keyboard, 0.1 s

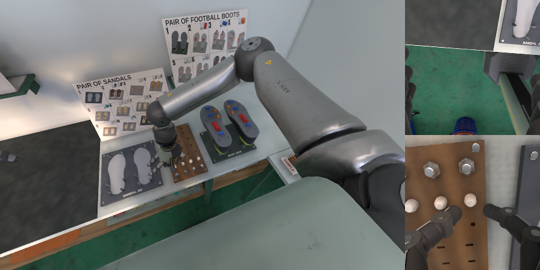R -131 617 302, -3 100 -1, -94 -3 -35, 22, tips 0 -21 145, 23 101 131, 0 19 146, -23 101 131. L -538 326 146, 0 100 0, 93 0 36, 126, tips 0 76 145, 23 -74 147, 0 -74 147, -23 -74 147. Base. Head -21 53. Camera 659, 0 80 60, 100 0 0

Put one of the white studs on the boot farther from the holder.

R> f1
